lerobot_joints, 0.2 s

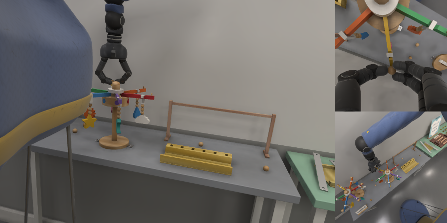R joints 104 12 -113 96 -65 6 63, 782 76 222, 10 5 -99, -35 94 1, 8, tips 0 -18 159, 15 13 159, -15 13 160. Torso joints 780. Base. Camera -210 -390 404, 94 20 -26, 23 -97 9
{"j1.pos": 103.8, "j2.pos": 12.4, "j3.pos": -113.2, "j4.pos": 95.7, "j5.pos": -65.4, "j6.pos": 5.9, "j7.pos": 63.0, "grip.pos": 6, "thumb_x.pos": 0.0, "thumb_y.pos": -18.0, "thumb_z.pos": 159.0, "index_x.pos": 15.2, "index_y.pos": 12.5, "index_z.pos": 159.4, "middle_x.pos": -15.2, "middle_y.pos": 13.4, "middle_z.pos": 160.5, "t1.pos": 780.2, "forward.pos": 0.0, "left.pos": 0.0, "turn_left.pos": 0.0}

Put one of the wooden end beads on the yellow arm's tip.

{"j1.pos": 103.8, "j2.pos": 12.4, "j3.pos": -113.2, "j4.pos": 95.7, "j5.pos": -65.4, "j6.pos": 5.9, "j7.pos": 63.0, "grip.pos": 7, "thumb_x.pos": 0.0, "thumb_y.pos": -19.0, "thumb_z.pos": 158.0, "index_x.pos": 15.2, "index_y.pos": 14.6, "index_z.pos": 159.4, "middle_x.pos": -15.2, "middle_y.pos": 15.4, "middle_z.pos": 160.5, "t1.pos": 780.2, "forward.pos": 0.0, "left.pos": 0.0, "turn_left.pos": 0.0}
